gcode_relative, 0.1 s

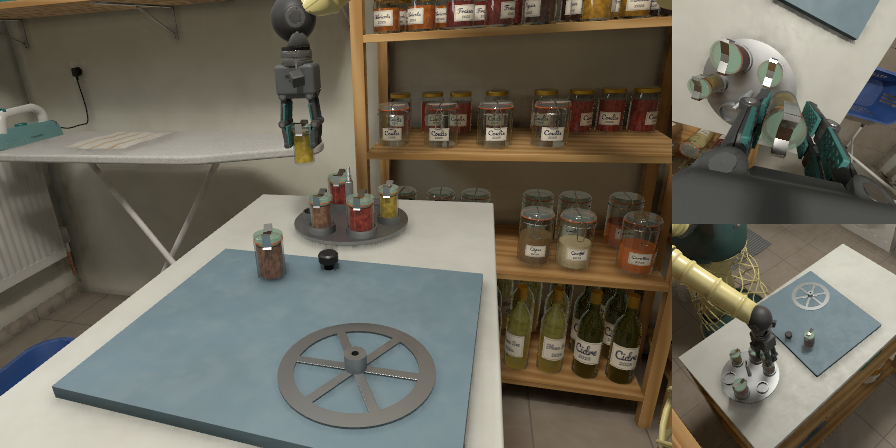R 750 -511 210, 0 1 -100, 98 -18 0, 42. Base. Camera 614 481 410, 7 -93 -37, -100 -6 -6

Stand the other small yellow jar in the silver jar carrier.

G91 G1 X-1.2 Y-10.8 Z-15.5 A0.2 B-0.4 C-0.4 S32.9
